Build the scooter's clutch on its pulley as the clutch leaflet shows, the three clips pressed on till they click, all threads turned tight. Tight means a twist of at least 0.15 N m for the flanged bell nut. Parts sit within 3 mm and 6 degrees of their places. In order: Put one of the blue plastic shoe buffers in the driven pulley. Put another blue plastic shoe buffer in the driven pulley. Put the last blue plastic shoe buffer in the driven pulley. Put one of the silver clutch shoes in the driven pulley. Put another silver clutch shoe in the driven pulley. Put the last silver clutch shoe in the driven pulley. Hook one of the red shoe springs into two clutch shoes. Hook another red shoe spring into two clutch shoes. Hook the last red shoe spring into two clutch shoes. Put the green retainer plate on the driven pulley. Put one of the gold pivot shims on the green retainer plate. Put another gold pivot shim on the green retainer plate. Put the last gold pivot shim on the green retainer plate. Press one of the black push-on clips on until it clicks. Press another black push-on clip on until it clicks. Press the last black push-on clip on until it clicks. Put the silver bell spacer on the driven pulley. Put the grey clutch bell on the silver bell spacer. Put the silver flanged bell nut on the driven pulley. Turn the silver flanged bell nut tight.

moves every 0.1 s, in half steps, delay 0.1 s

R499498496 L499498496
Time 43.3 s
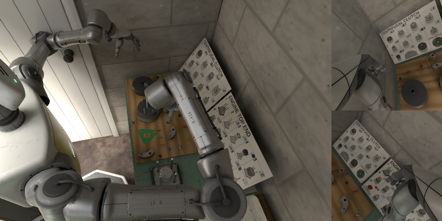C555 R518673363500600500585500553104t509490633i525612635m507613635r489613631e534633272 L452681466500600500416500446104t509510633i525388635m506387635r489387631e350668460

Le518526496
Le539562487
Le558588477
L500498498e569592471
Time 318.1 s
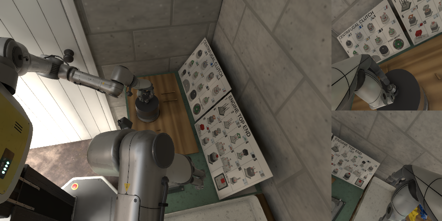C555 R507634286500600500600500507104t509490633i525612635m507613635r489613631e478594198 L477724421500600498420499440011t515469634i517430635m506453580r489457572e368678418

L497498494504424501500e556558418
L498496496504458501500
hold
L498496498
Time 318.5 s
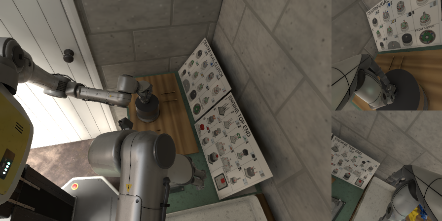C555 R507634286500600500600500507104t509490633i525612635m507613635r489613631e478593198 L477723421500600500446500416011t515469634i517430635m506453580r489457572e375686407

hold
hold
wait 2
L498498498
hold
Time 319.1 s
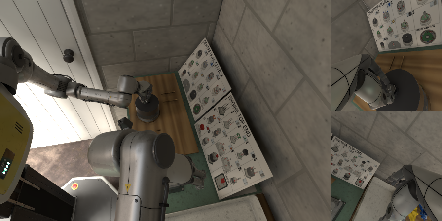C555 R507634286500600500600500507104t509490633i525612635m507613635r489613631e478594198 L477723421500600500446500416011t515469634i517430635m506453580r489457572e375686407

hold
L500498498t500498500i500502500
L499498496500502500500t501496500i500504500
L499498496500506500500t501496500
L498498498500512500500t501496500i500504500
L498498500500520498500t501496500i500499500
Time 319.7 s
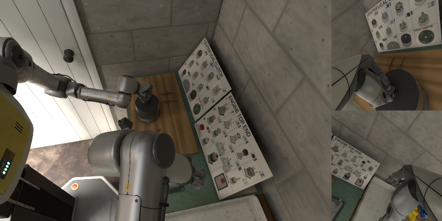C555 R507634286500600500600500507104t509490633i525612635m507613635r489613631e478594198 L477723420499600500442500418006t516465634i517433636m506453580r489457572e375685408

L498498500500528498500i500499500
L498498498500542500500t500495498i501508498m500500499r500500499
L498498500500558500500t501487496i502515496m500500497r500500497
L500498500500584500500t501482493i503521492m500500496e466422595
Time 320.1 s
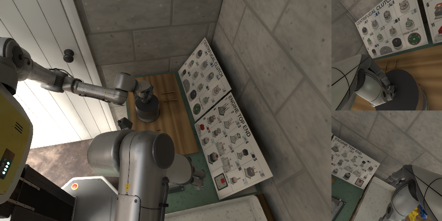C555 R507634286500600500600500507104t509490633i525612635m507613635r489613631e478594198 L477723420499600501421500438003t516463634i517434635m506453579r489457571e370680416

L498498500498604500500t501482494i503519493r500500497
L498498498498614500500t502481493m500500497r500500497
L498498498498614498500t501481493i503518493m500500497r500500497
L498498496496604499500t501481493m500500497r500500497
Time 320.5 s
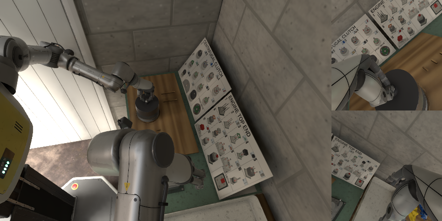C555 R507633286500600500600500507104t509490633i525612635m507613635r489613631e478593198 L478724420499600502400499510003t516463634i517436635m507453575r489456566e369654441

L500498498496588501500t501481493m500500497r500499497
L498498498498580500500t501481493m500500497r500499497
L498498502498576500500t502481494m500500497r500499497
L498496502498574500500t502481494i503517494m500500497r500499497e580450510
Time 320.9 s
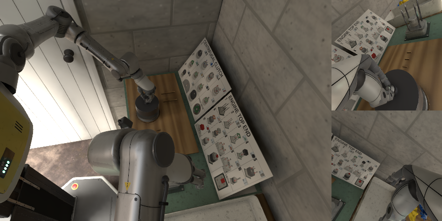C555 R507634286500600500600500507104t509490633i525612635m507613635r489613631e478593197 L478724420500600501423499564003t516464634i517436635m507453571r489455563e387627454

L498496500500576502500t502481494m500500497
L498498498498592502500t501481493m500499498r500499499
L500498498498608502500t501481494i503519493m500499498r500499499
L499498496498616502500t501482494
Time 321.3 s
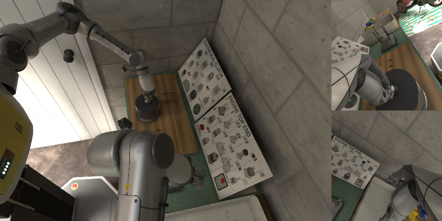C555 R507633286500600500600500507104t509490633i525612635m507613635r489613631e478593198 L478724421501600501475500597003t516462634i517435635m507452568r489454561e399630451

L499498496500618502500t501482494
L499498496500618502500t501482494
L499498496502618504500t501482494
L497498494502618504500t501482494
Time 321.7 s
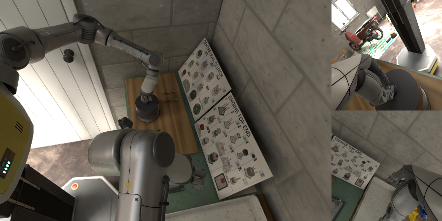C555 R507634286500600500600500507104t509490633i525612635m507613635r489613631e478593198 L478724421501600499553500585003t516463634i517435635m507451568r489454560e416636444

L497498494502616502500t501482494e576508462
L498498496502602502500t501481493
L499496496504582501500t501481493
L499496496502548502500t501481493
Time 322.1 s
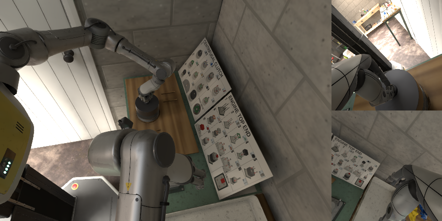C555 R507634286500600500600500507104t509490633i525612635m507613635r489613631e478593198 L478724420500600499596500529003t516463634i517436635m507452567r489454560e426637439

L498498496502520502500t501481493
L498498496t501481493
Lt501481493
L498498496502498500500t501486495i502514495
